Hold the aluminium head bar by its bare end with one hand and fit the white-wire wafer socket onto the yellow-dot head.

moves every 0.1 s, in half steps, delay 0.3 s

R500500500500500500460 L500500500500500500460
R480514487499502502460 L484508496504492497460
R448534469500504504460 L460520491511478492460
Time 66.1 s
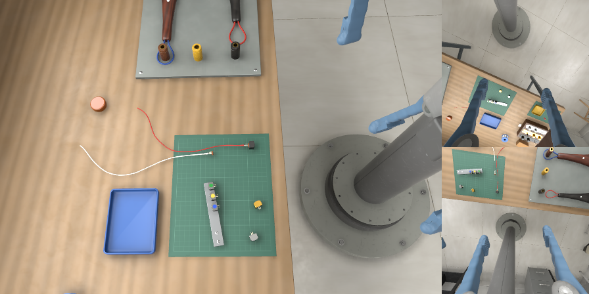C568 R538606346500600500472500596124e531555428 L556612280500600500529500404124e594558207

R421554453498506508500 L436534485517468488500
R405566445497508510460 L421540483522460489500
R399570442496508512460 L419544483522458489460
R397574441498510513460 L417544482522458489460
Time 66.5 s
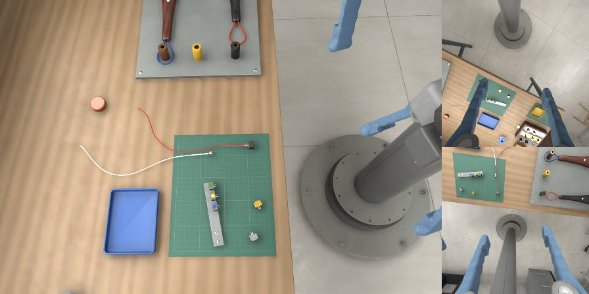C568 R533609343499600500473500596113e530555427 L552614280503600503535502406117e594559207

R399576442498510513460 L417546482522458487469
R401578443498510513460 L416546484524458488500
R401580443496508512460e482552442 L418548485522456489500
R403584444496508512468 L418548485522456489500
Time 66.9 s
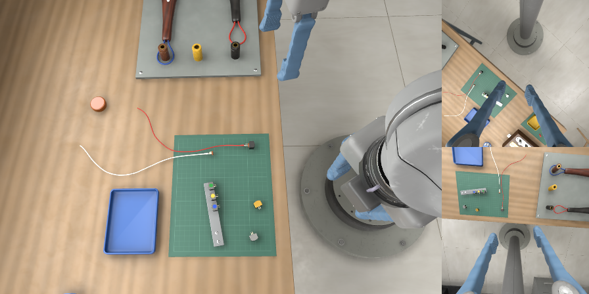C568 R517620334494600499477499597080e527560419 L539621277508598516556509417038e592567207

R405588445496508512500 L418550485522456489500
R408592447497508514500 L419552488523458489500
R414596449497508514500 L420554489523458489500
R417600451497508514500 L421556491522458487500
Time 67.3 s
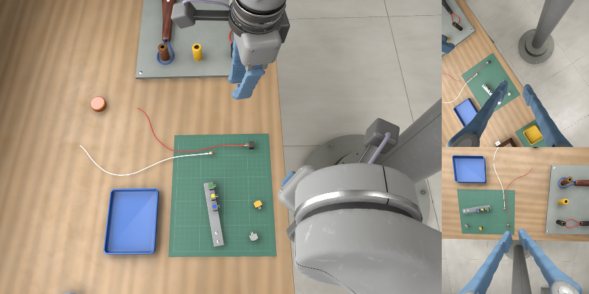C568 R502633325489599499482499598014e524567409 L526628275510595531574513434036e589575209

R426606456495508513500 L421556491522456487500
R435614460496508512500 L422560494522456487500
R450610470496508512500e508574457 L426562496522456489500
R467596481497508510500e508566471 L428566500522456489500
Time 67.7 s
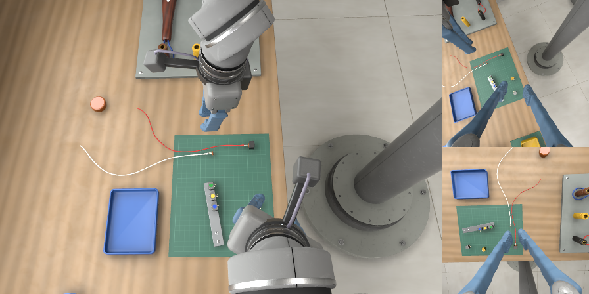C568 R488648317483598499487499599014e523576399 L513637273508589545588514455036e586583213

R482568491e507550486 L432570501522456489500
L435572505522456489500
R496518498 L441576510522456489500
R498506499 L449580517522456487500
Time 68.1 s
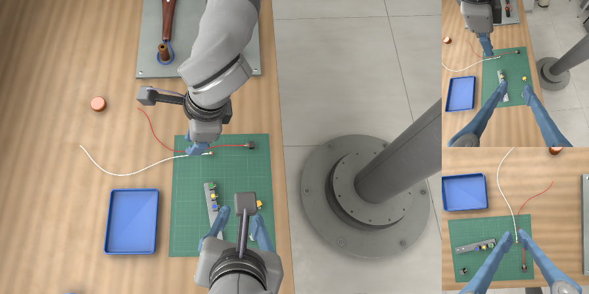C568 R480665312478598499491499600014e524587391 L501647272503582557597511479036e582591219

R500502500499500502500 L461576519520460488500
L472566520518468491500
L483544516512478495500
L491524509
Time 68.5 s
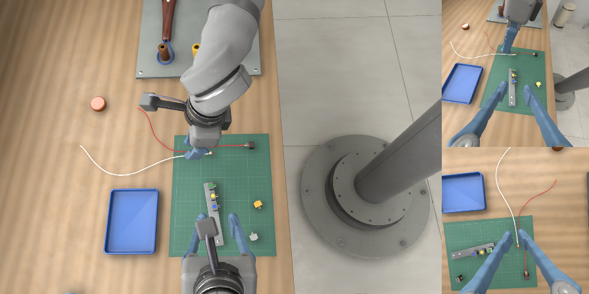C568 R479668312476597498492500600014e524590390 L492659274495575566600504504036e579600226

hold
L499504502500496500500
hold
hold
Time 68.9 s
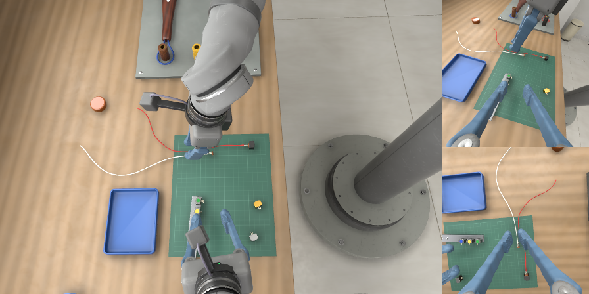C568 R480668312476597498492500600014e524590390 L490666276489571570599500516036e579607229

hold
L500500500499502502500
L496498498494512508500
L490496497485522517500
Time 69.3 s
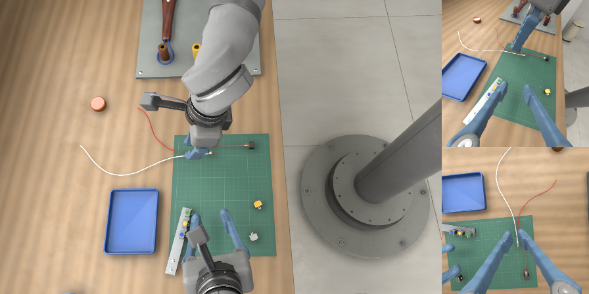C568 R480668312476597498492500600014e524590390 L490666276488571570599500517036e580608229

L487494495478532522500
L484496496475534523500
L484496496474536525500
L484496496474536525500
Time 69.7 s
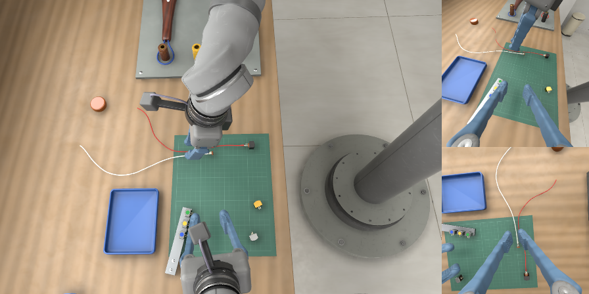C568 R480668312476597498492500600014e524590390 L489666276489573567599506510036e579606229

L484496496474538525500
L482496495474536525500
L482498495474536525500
L481498497476536526500
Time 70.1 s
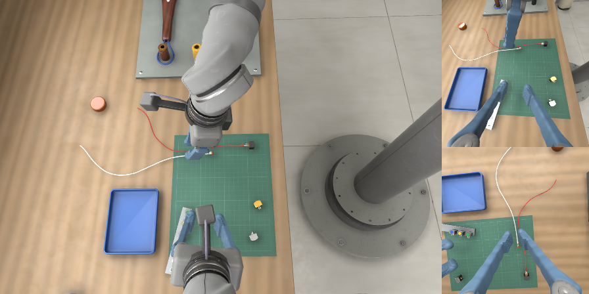C568 R480668312476597498492500600014e524590390 L486665275491581558597519488036e575602232

L483500498476538526500
L483500498476536526500e495492506
L481498497473536527500
L481498497473536527500
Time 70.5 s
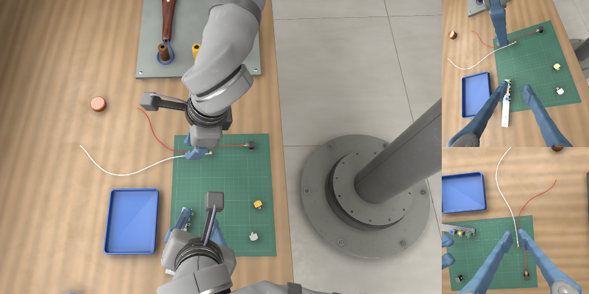C568 R480668312476597498492500600014e524590390 L483665275490587548589529466036e573598234

L481500497473536527500
L481500497476536526500
L481500497476536526500
L480500499476536526500
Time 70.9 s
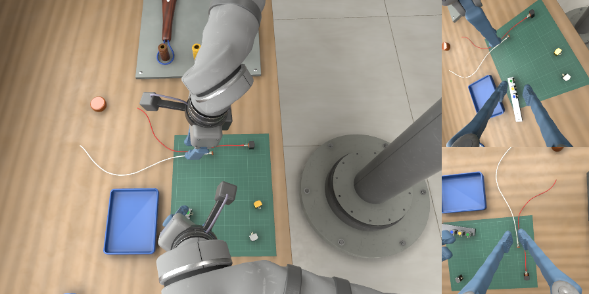C568 R480668312476597498492500600014e524590390 L481665274486591538575535444036e572597235

L480500499474536525500
L480502499474536525500
L480502499474536525500
L480502499474536525500
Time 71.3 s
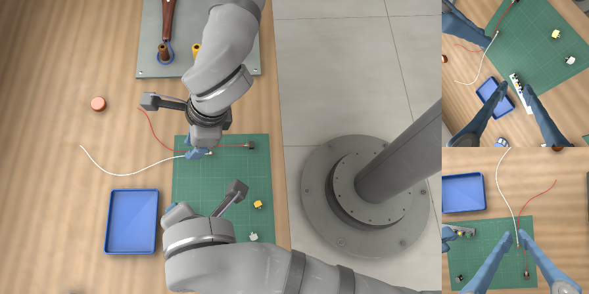C568 R480668312476597498492500600014e524590390 L477665274479593529557536426036e571595234

L480502499476536526500
L480502499476538526500
L482504500476538526500
L481504502475536528500
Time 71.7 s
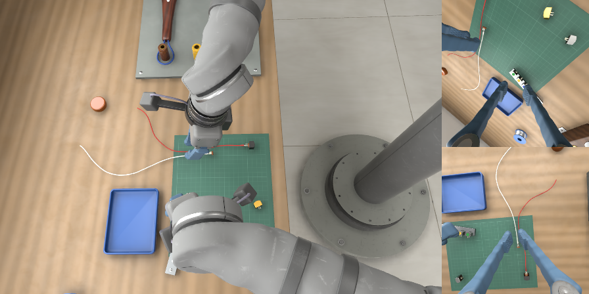C568 R480668312476597498492500600014e524590390 L474665274471594520536530411036e571594234

L482506500475536528500
L482508500476536526500
L484510501474536525500
L486512502474536525500
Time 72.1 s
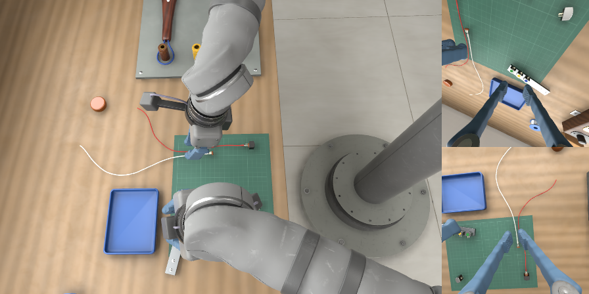C568 R480668312476597498492500600014e524590390 L471666274461591514512521403036e572594232

L490510502478530522500
L496510500484524519500e509498487
L498506499490516511500
hold
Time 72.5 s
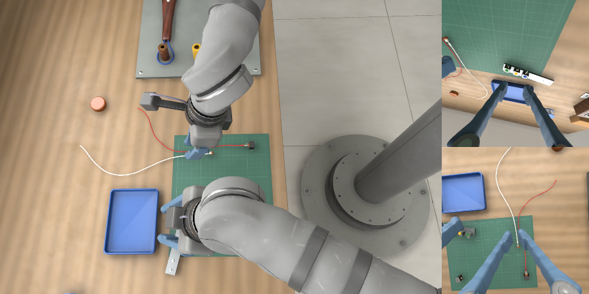C568 R480668312476597498492500600014e524590391 L469667274451587510491507401036e574595231

hold
hold
hold
L498514499500502500500
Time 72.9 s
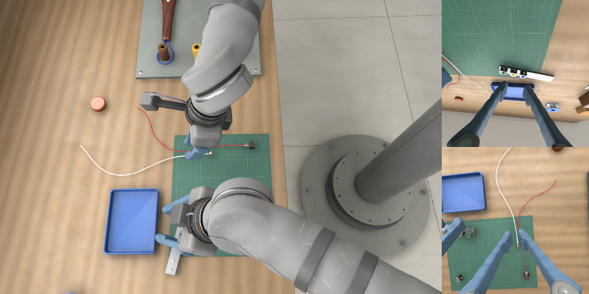C568 R480668312476597498492500600014e524590390 L468668274447584510482500402036e575595229

L496526498
L496534498500502500500
L501530498
L513520500500490500500
L530510499500478500500
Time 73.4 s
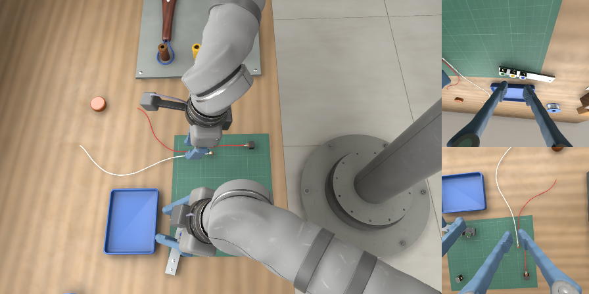C568 R480668312476597498492500600014e524590390 L468670274447584510481500402036e575595229

L538504501500468500500
L538504504500464500500
L535502506500464500500
L535502506500464500500
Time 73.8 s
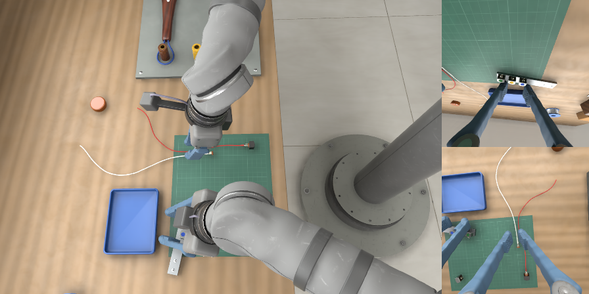C568 R480668312476597498492500600014e524590390 L470674274447584508485500401036e575597229

L534500508500462500500
L532498512500462500500
L533498515500462500500e482478518
L533500515500464500500e478468522
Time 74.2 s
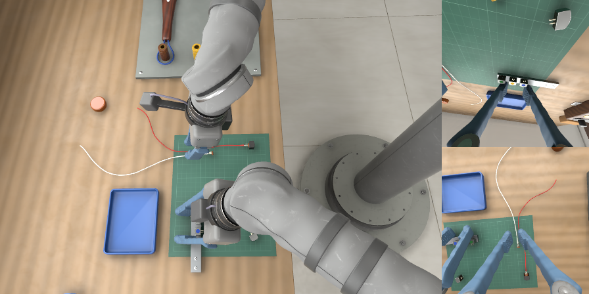C568 R480668312476597498492500600014e524590390 L476674274446584498504500400036e576597228

L534500517500470500500e475460523
L531498518500476500500e478458522
L520490514e479456519
L504478506501490498500
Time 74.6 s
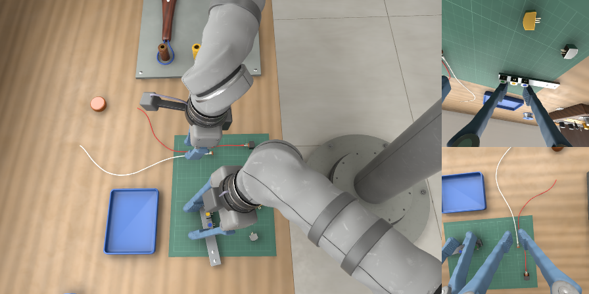C568 R480668312476597498492500600014e524590390 L481674276447584487525500403036e574595230

L497476501511488492500
L498478499521480486500
L503482499528474480500
L504484500533472479500
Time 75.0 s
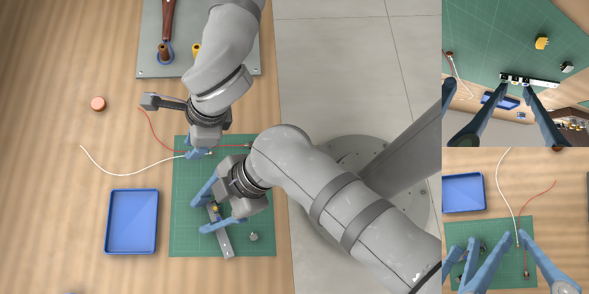C568 R480668312476597498492500600014e524590390 L484673279449584481535501406036e570588233

L507484499534470477500
L508486497536470478500
L509486496536470478500
L511488496536470478500
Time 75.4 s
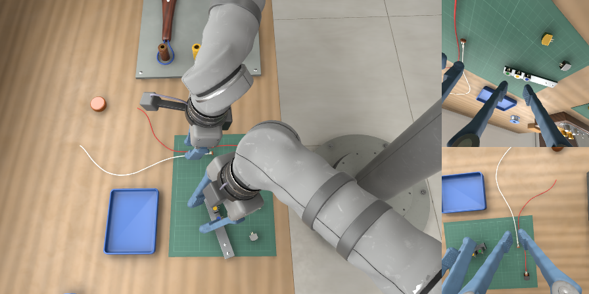C568 R480668312476597498492500600014e524590390 L484669278458590487547509412036e570586233

L512488495536470478500
L513488496534470477500
L513490496534470477500
L513490496536470478500
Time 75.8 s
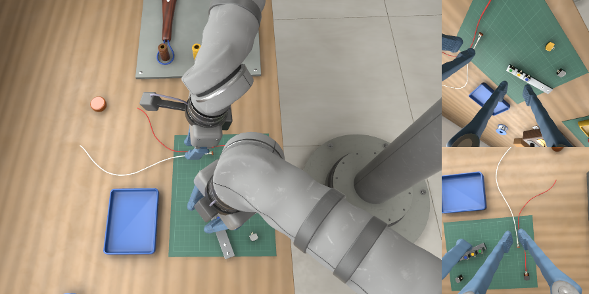C568 R480668312476597498492500600014e524590390 L486667278471596499562518424036e571587231

L514492494536470478500
L514492494536470478500
L514494494536470478500
L514494494536470478500
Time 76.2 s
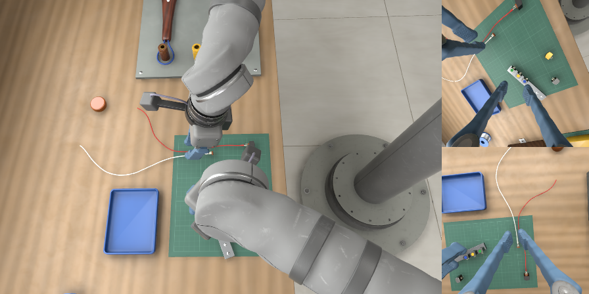C568 R480668312476597498492500600014e524590391 L488666277482597514576522440036e573589230

L514496494534470477500
L514498494534470477500
L513498493534470477500
L515500492536470478500
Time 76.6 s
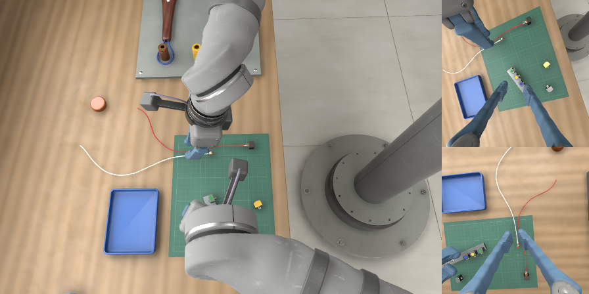C568 R480668312476597498492500600014e524590391 L490664276490595531588523458036e575592228

L513502493536470478500
L514504494536470478500
L511508496536470478500
L509508496533470479500
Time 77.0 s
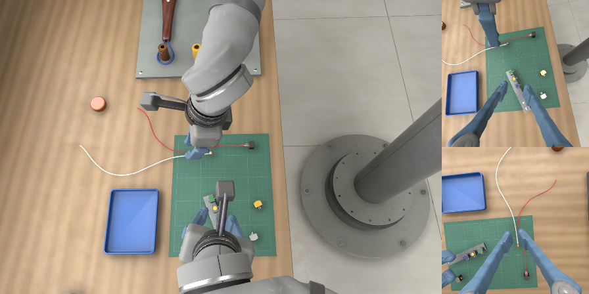C568 R480668312476597498492500600014e524590391 L493664275496588547596517477036e576596227

L505508498530474481500
L503508499523480485500
L500506500516486490500
hold
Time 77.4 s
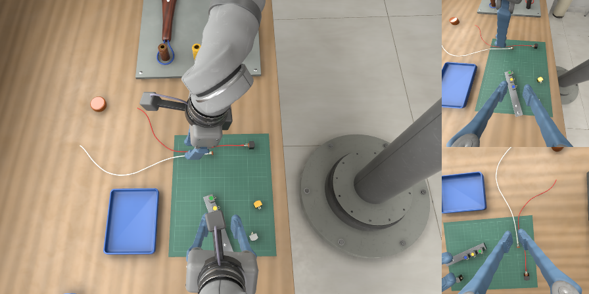C568 R480668312476597498492500600014e524590391 L494665274497579561599508494036e579601226

hold
hold
hold
R509508500 L500520487500502500500
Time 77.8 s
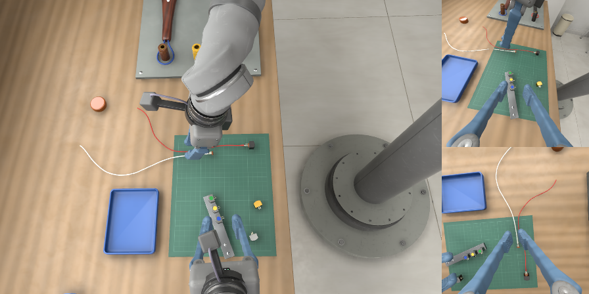C568 R480668312476597498492500600014e524590391 L495666274496571571600500506036e580604227

R517516502 L499540475
R523522503500502500500 L500544478
R525524504 L500534487500502500500
R528524503500502500500 L501524494
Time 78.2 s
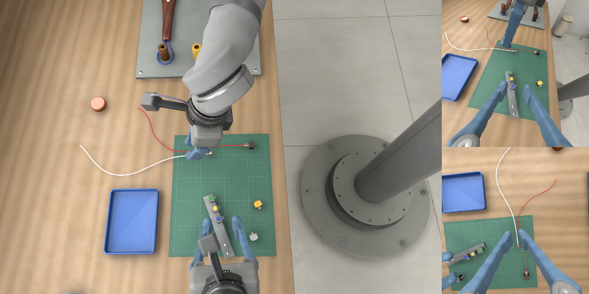C568 R480668312476597498492500600014e524590391 L495667274495570571600500506036e580604227

R525522504500502500500 L501518498
R519516503 L501512498
hold
hold
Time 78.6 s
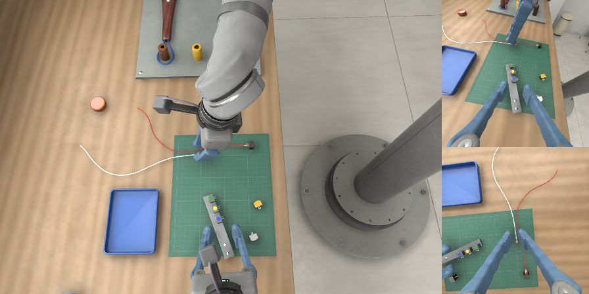C568 R484672313476597498493500600014e525592392 L495673271496570571600500505036e578606231

L500502500500500500479
hold
hold
hold
hold
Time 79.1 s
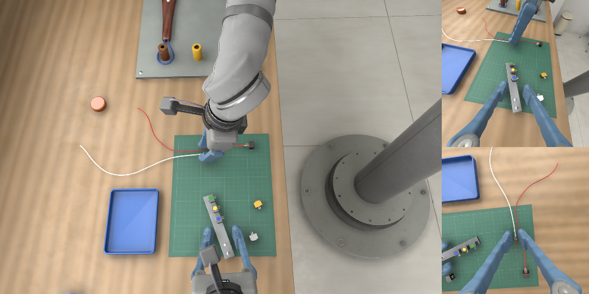C568 R486674313476597498494500600014e525593393 L495674271497570571600500505036e577606231

hold
L498500504
L500500518500500500495
L501500534
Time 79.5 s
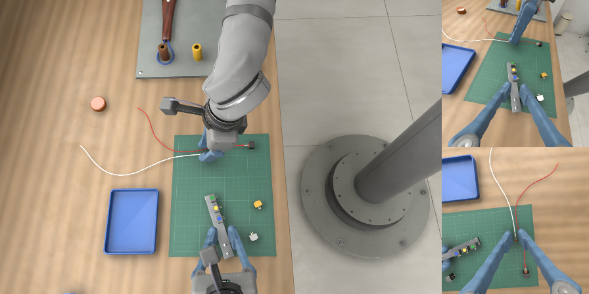C568 R486674313476597498494500600014e525593393 L495674271496570571600500505019e577607231

L502506532
L501510521
L500512509500500500500
hold
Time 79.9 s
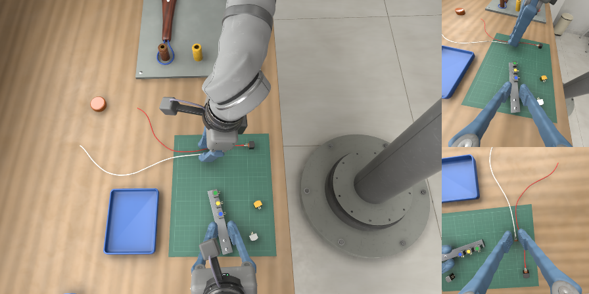C568 R486674313476597498494500600014e525593393 L495674274497570571600500505018e578607231

L500512504500500500490
hold
hold
hold
hold
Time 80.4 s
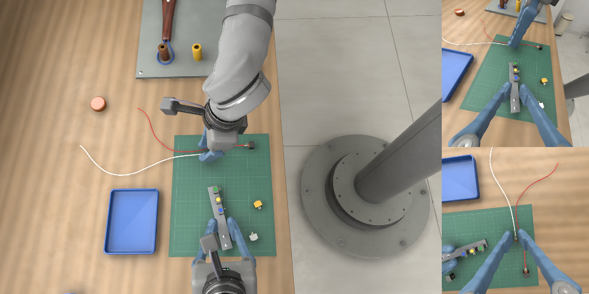C568 R486674313476597498494500600014e525593392 L495674275496570571600500505018e578607231

hold
R500502500500500500495
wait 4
R498500499
R498502499
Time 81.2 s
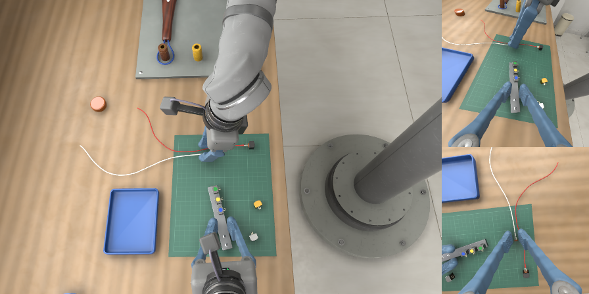C568 R486674313476597498494500600012e525593393 L495674275496570571600500506018e578607231

R499506497
R501510498
R500512500
R502510501
R504506502
R506502501
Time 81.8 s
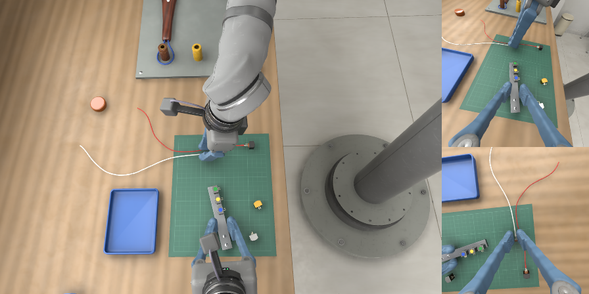C568 R486674313476597498494500600007e525594392 L495674275496570571600500506018e578607231

R509502500
R509500500
R509500500
R509500500
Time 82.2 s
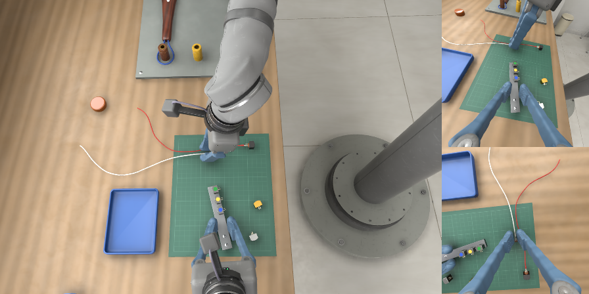C568 R487676313476597498494500600008e525594392 L495674275496570571600500506018e578607231

R509502500
R508502502
hold
R502500501
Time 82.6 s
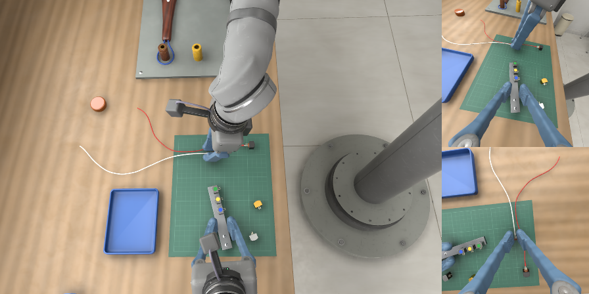C568 R488676313476597498494500600007e525594393 L495674275496570571600500506018e578607231

hold
hold
hold
R500500500500500500518
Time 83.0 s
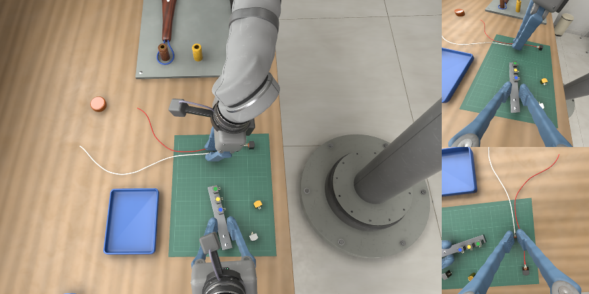C568 R489676313476597498494500600007e525594393 L495674275496570571600500505018e578607231

hold
R500502500
hold
hold
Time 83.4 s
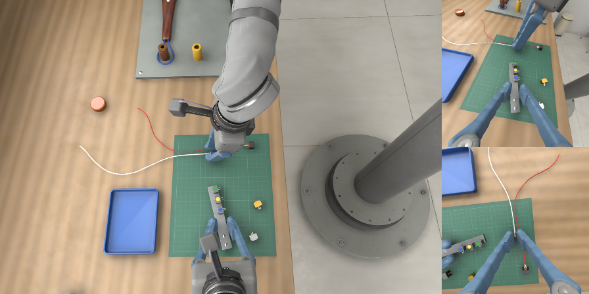C568 R489676313476597498494500600007e525594393 L495674275496570571600500505018e578607231

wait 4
R500504500
hold
R500506500
hold
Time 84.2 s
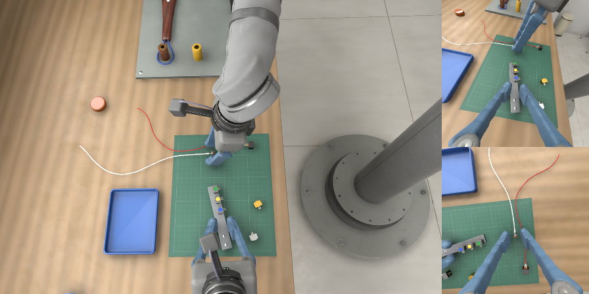C568 R490676313476597498494500600025e525594393 L495674275496570571600500505018e578607231

hold
R493498501500504500500
R488492501500508500490
R482490500
R481492497500504500488
R486496497
hold
R496500500
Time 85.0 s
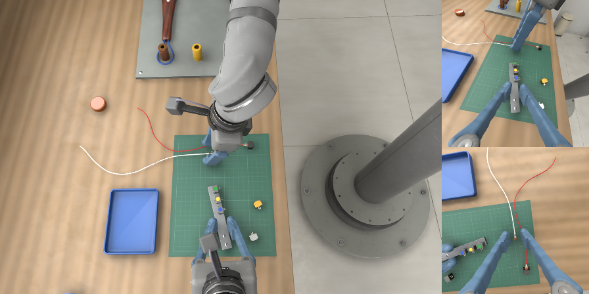C568 R488675313476597499497500600025e525594393 L495674275496570571600500505018e578607231

R497500501500500500495
hold
hold
R500504500
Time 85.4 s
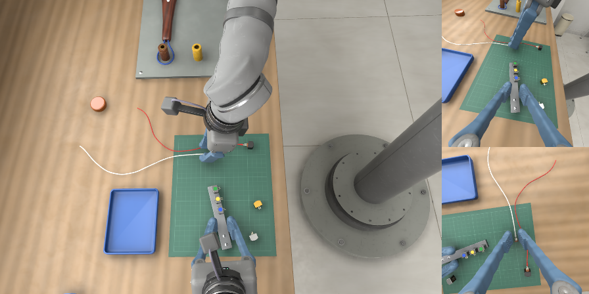C568 R487674313476597499497500600009e525593392 L495674275496570571600500505018e578607231

R500508500
R500512500
R500512500
R503510499
R504506500
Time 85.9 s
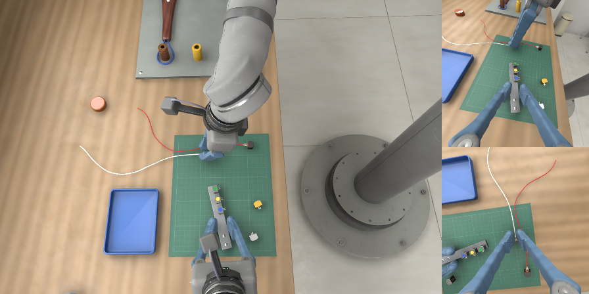C568 R486675313476597499497500600007e525594392 L495674275496570571600500505018e578607231

R507504499
R509502500
R511502501
R511502501
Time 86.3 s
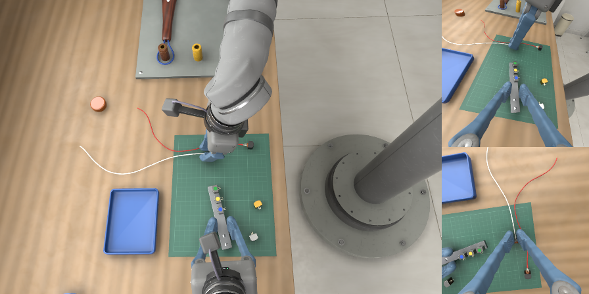C568 R487676313476597499497500600007e525594392 L495674275496570571600500505018e578607231

R509502500
R509502500
R506502501500500500497
R504502500
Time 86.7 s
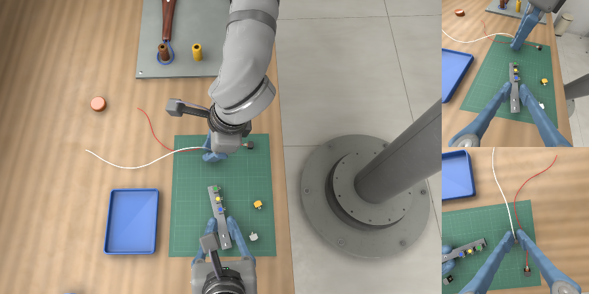C568 R488676313476597499497500600007e525594392 L495674275496570571600500505018e578607231

hold
hold
R500502500500500500505
R498502499500500500508
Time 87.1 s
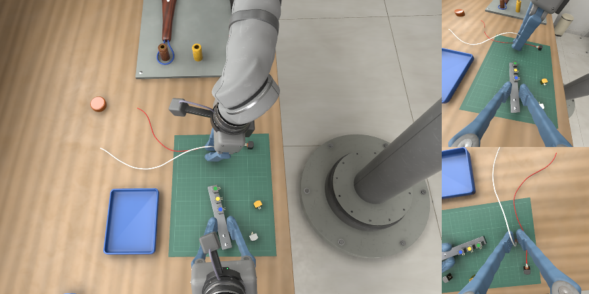C568 R489676313476597499497500600007e525594393 L495674275496570571600500505018e578607231

R498500499
hold
hold
hold
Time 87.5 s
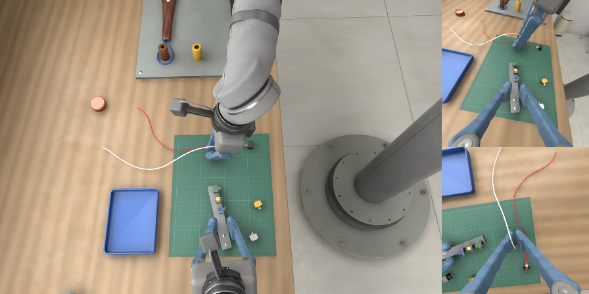C568 R490676313476597499497500600000e525594393 L495674275496570571600500505018e578607231

L500500500
hold
hold
hold
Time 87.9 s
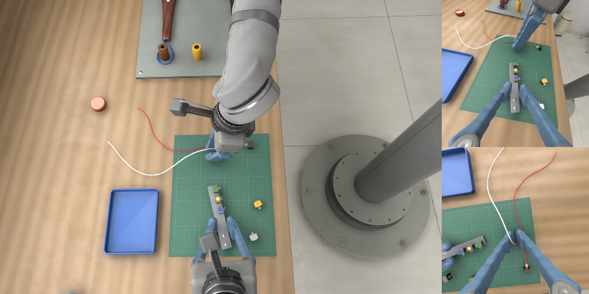C568 R490676313476597500497500600006e525594392 L495674275496570571600500505018e578607231

R500500500
hold
L501508498500500500495
hold
